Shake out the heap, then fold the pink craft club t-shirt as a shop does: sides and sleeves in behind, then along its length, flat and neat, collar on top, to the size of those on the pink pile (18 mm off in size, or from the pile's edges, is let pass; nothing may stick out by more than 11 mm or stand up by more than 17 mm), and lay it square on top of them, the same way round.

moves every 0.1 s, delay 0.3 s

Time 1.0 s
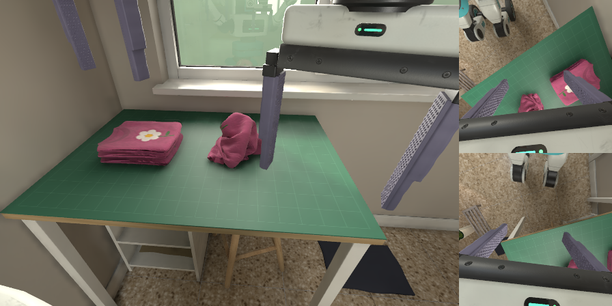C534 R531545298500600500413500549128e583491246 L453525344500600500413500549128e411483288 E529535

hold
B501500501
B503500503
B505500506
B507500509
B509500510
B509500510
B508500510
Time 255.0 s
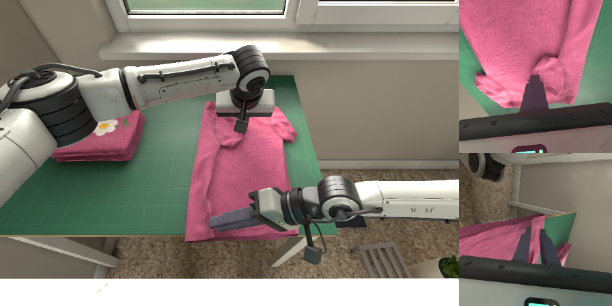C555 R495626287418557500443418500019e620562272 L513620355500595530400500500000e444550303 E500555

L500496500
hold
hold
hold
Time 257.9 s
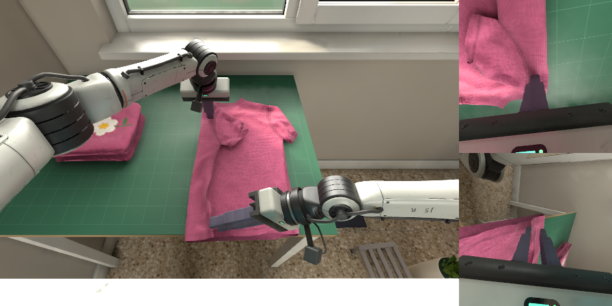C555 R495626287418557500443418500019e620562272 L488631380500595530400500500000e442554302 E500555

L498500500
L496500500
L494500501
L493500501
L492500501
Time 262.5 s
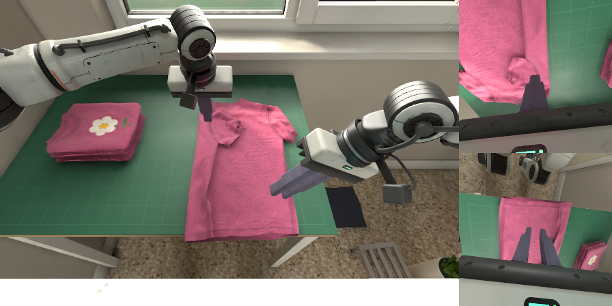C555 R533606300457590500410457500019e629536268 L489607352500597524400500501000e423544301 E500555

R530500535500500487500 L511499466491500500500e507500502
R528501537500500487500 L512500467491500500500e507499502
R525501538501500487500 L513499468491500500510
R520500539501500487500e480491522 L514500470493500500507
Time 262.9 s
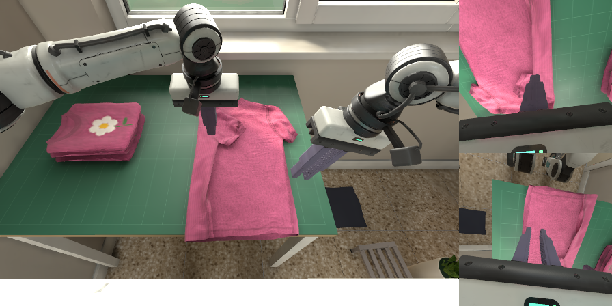C555 R546606313475597499403475499019e626533274 L493606338500599512400500500000e424544301 E500555

R515500539501500488508e476491524 L515501472496500500509
R509501539501500491500 L515502473498500500500
R504502538502500495517 L517502474499500500503
R500505538 L519503475
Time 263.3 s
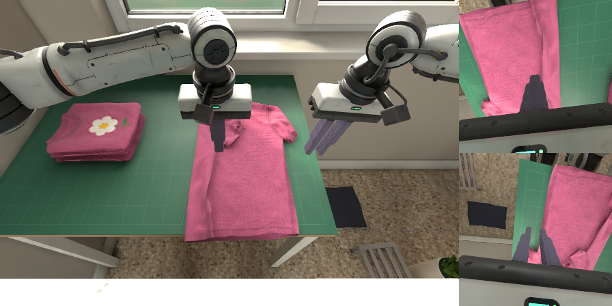C555 R556606329493600499400493499019e617530283 L499606324500600502400500500000e428545302 E500555

R497506537502500499507 L520504476500500500504
R496507534502501499500 L522505476
R495507530503500500504 L523506477499500500505
R494507524 L525507477
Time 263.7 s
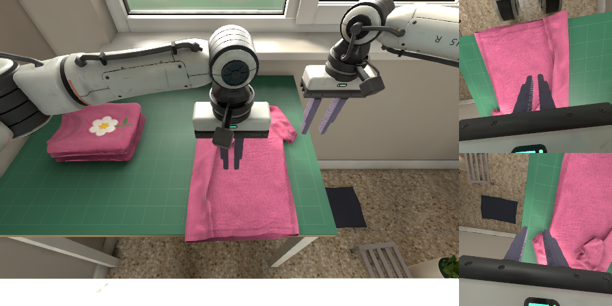C555 R558608346500600500400500499043e607532291 L507608313500600501400500500017e433547303 E500555

R494505520502500500500 L526507478500500500504
R495503515 L527508479
R496503510 L528509480500500499504
R498502505 L529510481
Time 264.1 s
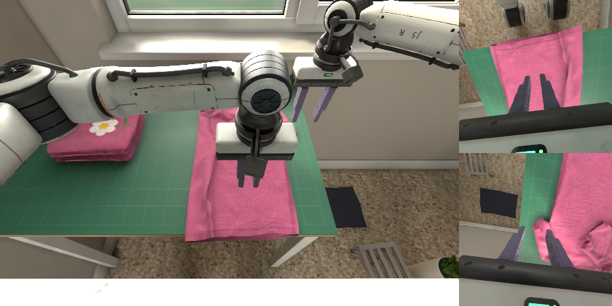C555 R556611358500600502400500499047e598534296 L517610303500600500400500500026e444550303 E500555

R499500502501500500503 L529510483500500500504
L527509485e527501495
L524508487
L519507490
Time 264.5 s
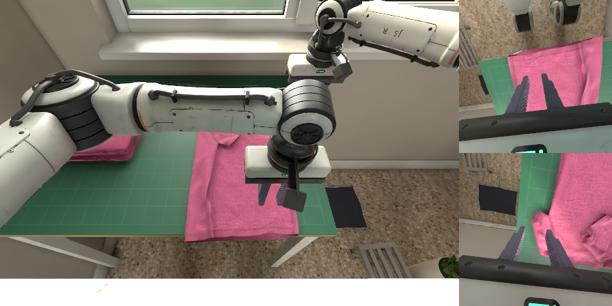C555 R554612362500600503400500499047e596534297 L529614294500600500400500500034e457552301 E500555

L516506492
L512505495
L508503497500500499503
L504502499
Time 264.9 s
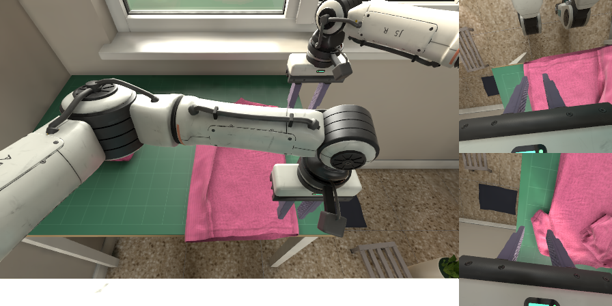C555 R554611362500600504400500500050e596534297 L539618289499600500400499500034e466553298 E500555

hold
hold
hold
hold
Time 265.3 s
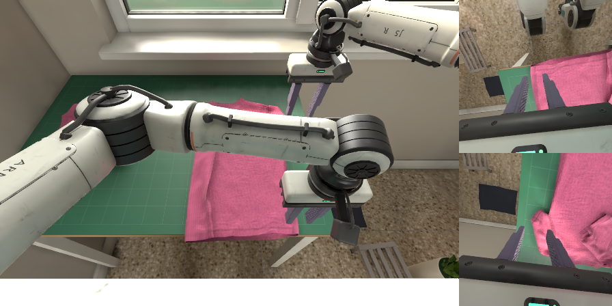C555 R554611362500600504400500500050e596534297 L542619288500600500400500500037e468554298 E500555

hold
R500506502500498500500 L500503499
R500512505500496500500 L501506499
R500518507500493500500 L501509499
R499521509501492500500 L501511499
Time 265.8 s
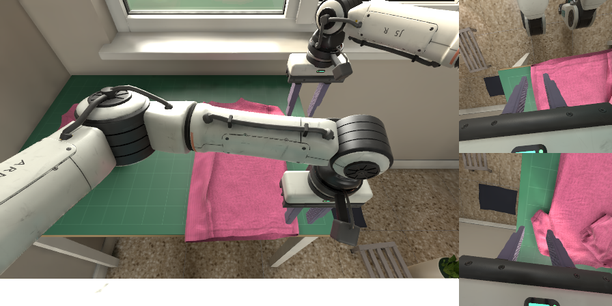C555 R554612362500600504400500498050e595535298 L542619288500600500400500500037e467554298 E500555

R499524510501491499500 L501512498
R500523510501492499500 L501512499
R500519508500493500500 L500510499
R500514506500494500500 L500508499
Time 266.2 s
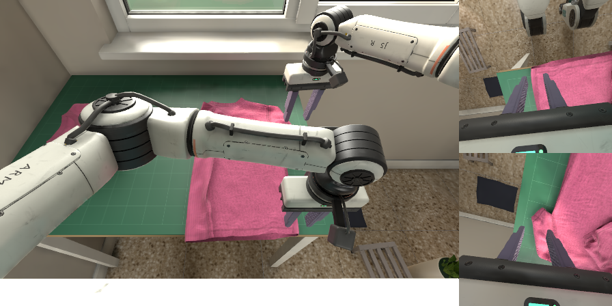C555 R554621366500600504401501487050e591540299 L542624287500600500400500500037e468556297 E500555

R500507504
hold
hold
hold
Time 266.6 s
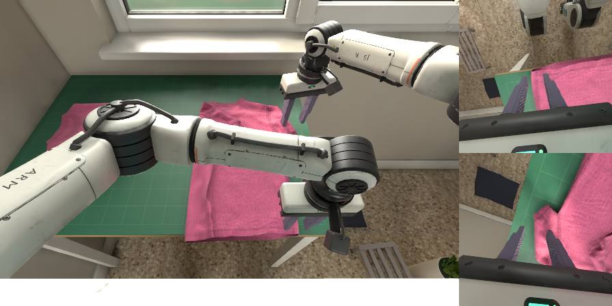C555 R554627368500600504402501479050e587543300 L543627286500600500400500500037e468558296 E500555

R500504500 L500504500
R500508500 L500507500
R500510500 L500510500
R500511500 L500511500
R500510500 L500510500
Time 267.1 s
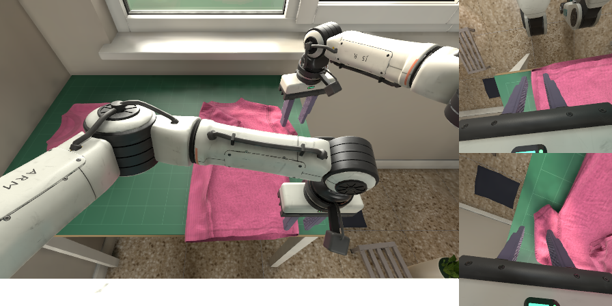C555 R554628369500600504402501479050e587544300 L543629287500600500400500500037e468559296 E500555

R500509500 L500508500
L500505500
hold
hold
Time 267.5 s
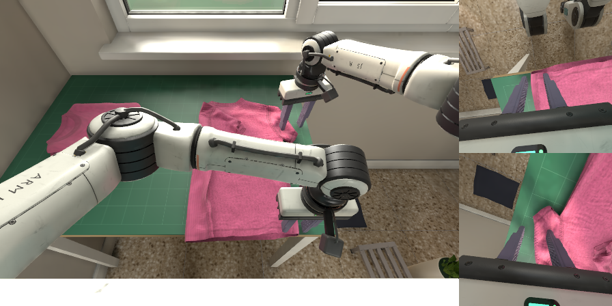C555 R554632369500600504402501479051e585546300 L543633287500600500400500500037e468561295 E500555

R499505499500500499492 L499502500500500500494
R498505499500500499485 L498502500500500500489
R496505499
R497505499500500499486 L497502501500500500484
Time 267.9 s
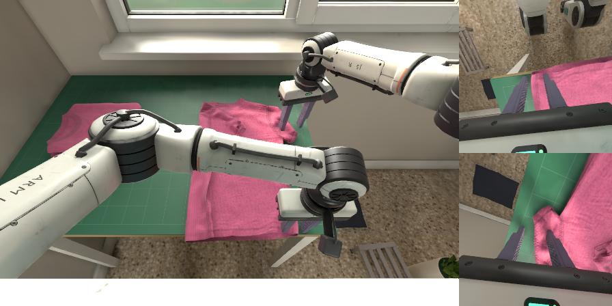C554 R554633369500600505402501479050e586546300 L543633287500600500400500500036e468561295 E500555

R499505499 L497502501
R499504499500500499493 L498502501500500500494
R498505499 L498502501
R499505499500500499490 L498502500500500500495
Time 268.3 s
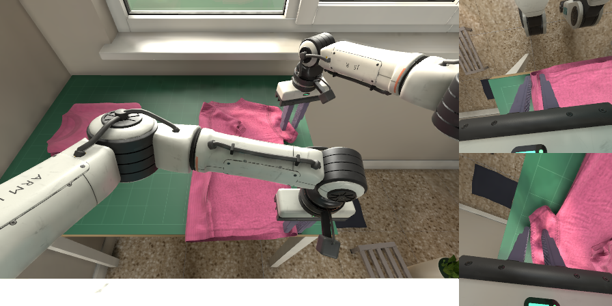C554 R552633369500600505402501479028e585546301 L542633287500600501400500500020e467561296 E500555

R498505499500500500490 L497502500
R499504499500501500496 L497502500499500500497
R498504499 L497502500
R498505499500500499495 L497502500500500500495
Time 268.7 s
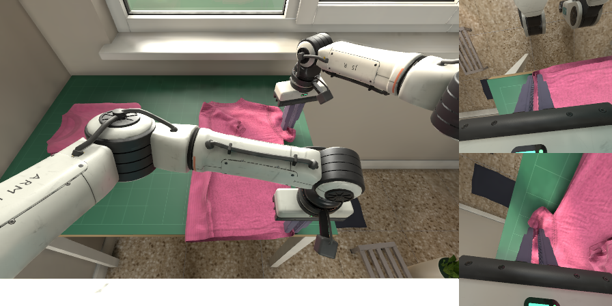C554 R551633368500600505402501479012e585546301 L541633287500600501400500500009e467561296 E500555

R497505499
R497504498 L496502501
hold
hold
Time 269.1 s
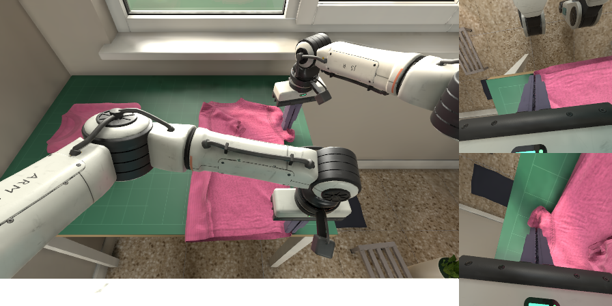C554 R550633368500600505402501479002e584546301 L540633287500600501400500501003e466561296 E500555

hold
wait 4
R497504499500500500500 L497502500500500499500
R497502499 L497501500500500498500
R496500499500501499500 L496500500500500497500
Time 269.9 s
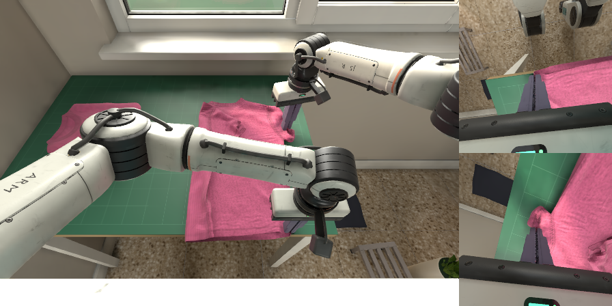C555 R550633368501600505402502479002e584546301 L540633287500600500400500501003e465561296 E500555

R495498499501501498500 L495499500499500495500e484500504
R494495500501501497500 L495497500499500493500e478499505
R494492501501502497500 L494495500500500491500
R494491500501503496500 L494494500500499490500
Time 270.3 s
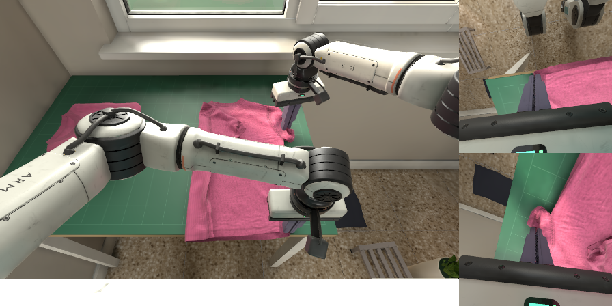C555 R549632368502600506402503480002e584545301 L539633286505600501400505501003e460561297 E500555

R492490500502502495500 L493494500500500489500
R490489500502502495500 L493494500500500487500
R489488500502503495500 L493493500500500486500
R488487501503504493500 L492493500500500486500
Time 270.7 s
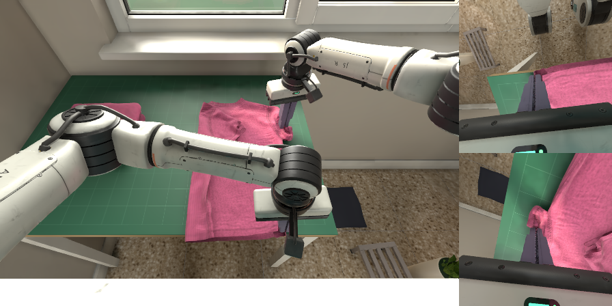C555 R547629368507599507402509483002e581543302 L536631286518598500402518500003e448563299 E500555

R486487500504505492500 L492494500500500487500
R484486500505506491500 L492494500500500489500
R482485500506506491500 L491494500499500490500
R481485500506507490500 L491494500500500489500
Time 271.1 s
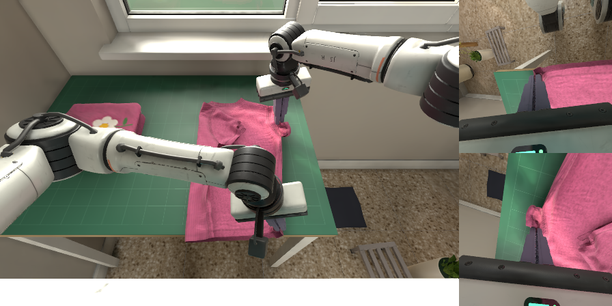C555 R542624368517598511402518488002e574540303 L533628287538593501407538500003e431566296 E500555

R481486500506507490500 L491495500500500489500
R482490500506506490500 L492496500500500490500
R484493500506506491500 L492497500500500490500
R485498499506506495500 L492499500500500490500
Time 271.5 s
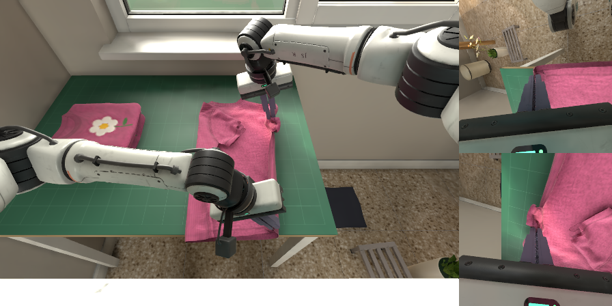C555 R534617368532593517405532500002e561537304 L529625286552585501415552500003e417569291 E500555

R485502499505504499500 L491501500500501490500
R487505500504503501500 L492502500500501491500
R488507500505503501500 L491503500500500491500
R488508500505503501500 L491504499499500491500
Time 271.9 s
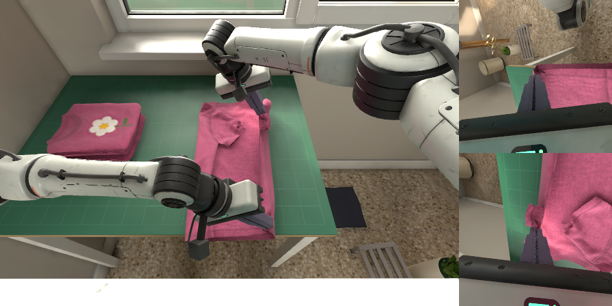C555 R527615368543588521410541512002e550538303 L525624287565576500424565500003e405570284 E500555

R488508500505504502500 L492504500500500491500e482497487
R489508500504504502500 L492505500500500492500
R489508500503502502500 L492504500500500494500
R488508500503501503500 L492504500500500496500
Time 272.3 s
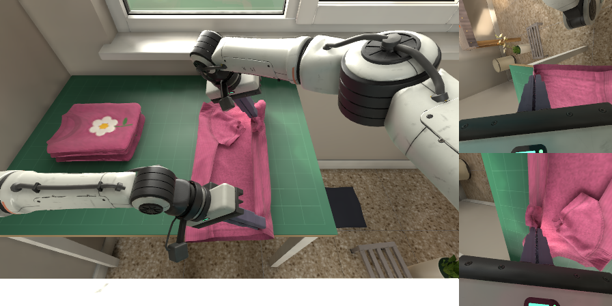C555 R521618368542587525410538519002e546540302 L522625286574567500433574500003e397570277 E500555

R488508500503501504500 L493504501500500497500
R490508500502501504500 L493504500500500498500
R491507500502501503500 L493503500500500498500
R492507500502501503500 L495503500
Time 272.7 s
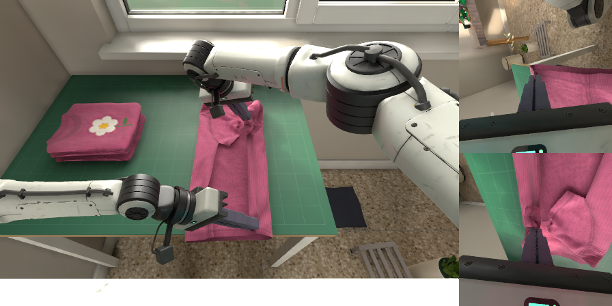C555 R516621368540587528409534524002e544542301 L518627287580560500440580501003e392569274 E500555

R493506500501501503500 L496503500500500499500
R494505501501501502500 L497502500
R495504500501501502500 L497501500500500499500
R497503500 L498501500
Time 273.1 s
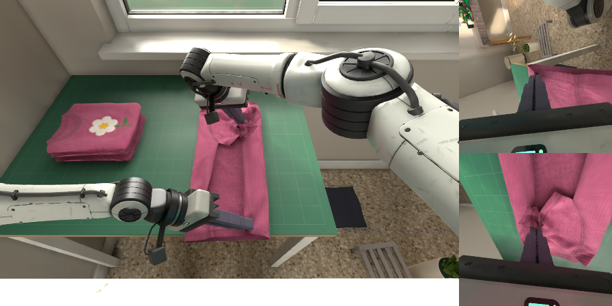C555 R512624368536588530408529526002e543544301 L516629287581558500442581500003e390567272 E500555

R498502500
hold
hold
L500500499
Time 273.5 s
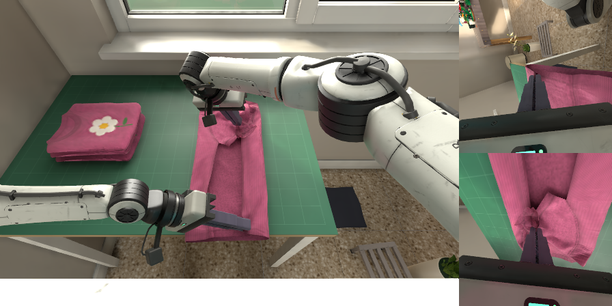C555 R511626368534589531407526527002e542544300 L514629287582558500442582501003e389567272 E500555

hold
hold
R497500500501499502500 L499500500
R493500500501499504500 L498500500
R489500499501498505500 L497500500
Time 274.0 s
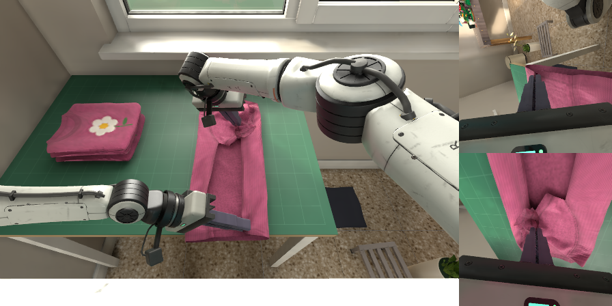C555 R510626368534589531407526527002e542545300 L514629287582558500442582501003e389567272 E500555

R488500498501498505500 L496500500
R489500499501498504500 L496500500
R491499500501499504500
R494500500 L499500500
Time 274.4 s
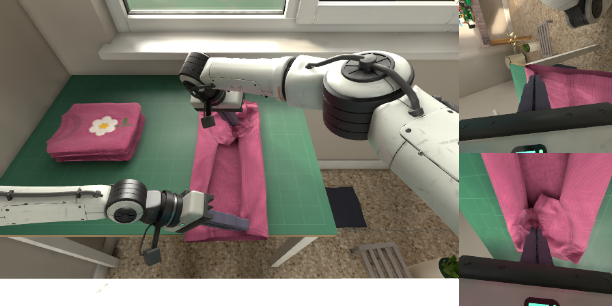C555 R506626367528590533405520525002e545544301 L513629287582558500442582500003e388566271 E500555

R498500500
hold
hold
hold
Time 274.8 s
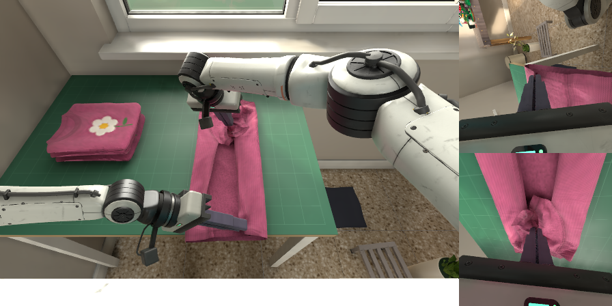C555 R504626367524591534404517524002e545543301 L512629287582558500442582500003e388566271 E500555

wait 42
R499500500500499500510 L500499500500500500510
R498501501 L501498500500500500508
R497501501 L502497500
R496501501500500500517 L502497499500500499512
R496500501 L502498499
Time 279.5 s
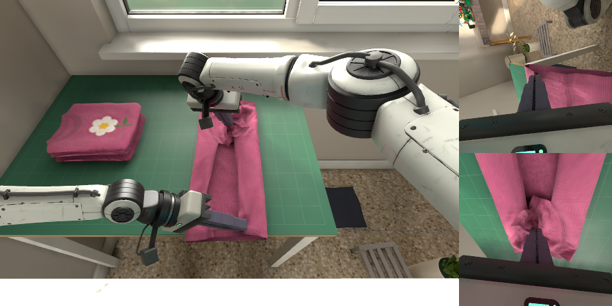C555 R503626367524591534404517523004e545543301 L512629287582558500442582500006e388566271 E500555

R496501501500500500505 L502498500500500500511
R496501500 L502497500
R497501500 L501498500
hold
